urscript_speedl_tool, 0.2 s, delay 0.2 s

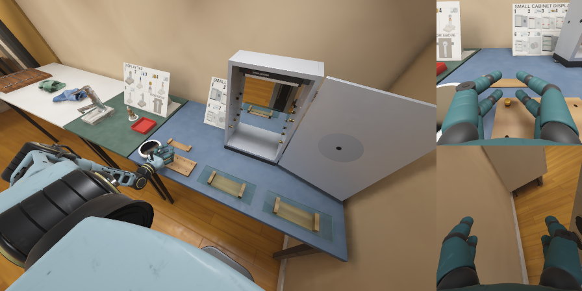R 145 863 -308, -25 40 -88, -77 46 43, 112, tips 19 -66 131, 19 66 131, -19 66 131, -19 -66 131. L -264 610 492, 41 16 90, 91 2 -42, 22, tips 19 19 131, 19 -19 131, -19 -19 131, -19 19 131. Base. Camera 1479, 0 76 65, 100 0 0

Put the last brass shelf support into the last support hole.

speedl(in_tool([0.000, 0.000, 0.000, 0.00, 0.00, 0.00]), a=5) # right
rq_move(0) # right
set_thumb([0.000, 0.000, 0.000]) # right
set_index([0.000, 0.000, 0.000]) # right
set_middle([0.000, 0.000, 0.000]) # right
set_ring([0.000, 0.000, 0.000]) # right
speedl(in_tool([-0.009, -0.001, 0.002, 0.00, 0.00, 0.00]), a=5) # left
rq_move(205) # left
set_thumb([0.000, 0.000, 0.000]) # left
set_index([0.000, 0.000, 0.000]) # left
set_middle([0.000, 0.000, 0.000]) # left
set_ring([0.000, 0.000, 0.000]) # left
set_base([0.000, 0.000, 0.00])
